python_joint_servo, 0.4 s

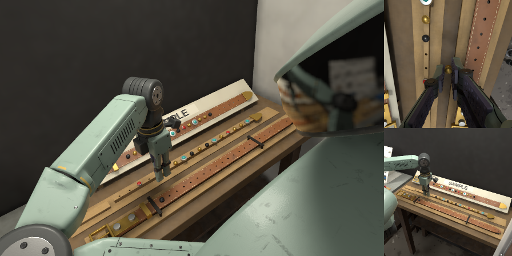R joints -66 108 72 120 66 95 27, 614 11 59, 1 0 -100, -100 -9 -1, 11. Torso joints 580. Base. Camera 139 205 576, 67 -44 -60, -60 -80 -8
arm.servo_j([-1.154, 1.886, 1.261, 2.093, 1.152, 1.661, 0.470])
arm.gripper.move(0.011)
torso.move(0.580)
base.move(0.000, 0.000, 0.000)

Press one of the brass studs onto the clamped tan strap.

arm.servo_j([-1.280, 1.869, 1.222, 2.259, 1.122, 1.636, 0.353])
arm.gripper.move(0.000)
